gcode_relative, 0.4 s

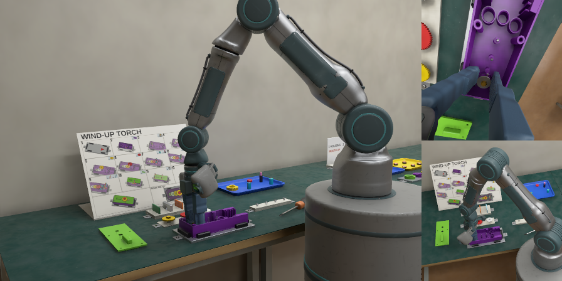R 348 310 830, -6 0 -100, -99 12 5, 26. Base. Camera -561 1013 1245, 76 -63 -15, -64 -77 -2

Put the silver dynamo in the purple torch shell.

G91 G1 X-0.3 Y0.1 Z-1.3 A0.0 B0.0 C0.0 S36.1
